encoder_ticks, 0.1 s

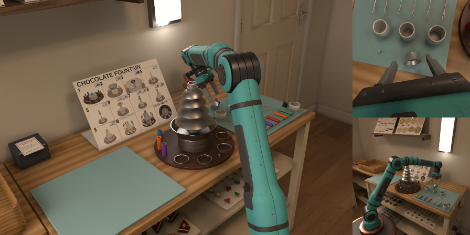R joints 39 26 79 -22 96 -47, 612 -550 78, -49 -8 -87, -17 99 0, 75. Camera -136 676 729, 56 -69 -47, -79 -61 -5
2490,2347,2942,1798,3135,1517,75

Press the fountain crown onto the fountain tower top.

2489,2353,2966,1799,3106,1529,75
